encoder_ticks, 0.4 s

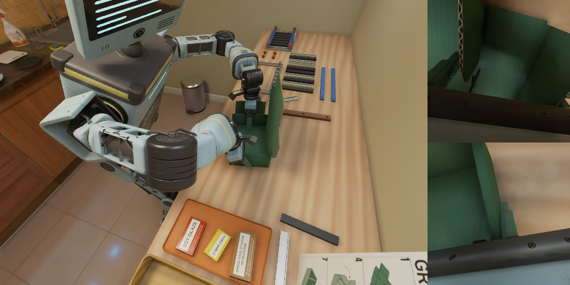R joints 134 26 -126 118 59 -58 101, 508 -112 21, 47 3 -88, 4 -100 -1, 9. L joints 109 38 -91 103 -96 82 -112, 496 152 16, 0 -7 -100, -5 100 -7, 110. Torso joints 407. Base. Camera 503 -587 677, -17 64 -75, 98 18 -7
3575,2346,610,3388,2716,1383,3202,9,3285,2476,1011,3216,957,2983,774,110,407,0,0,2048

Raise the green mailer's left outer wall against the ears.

3557,2346,599,3394,2655,1377,3240,0,3291,2464,1021,3209,969,2987,773,110,407,0,0,2048
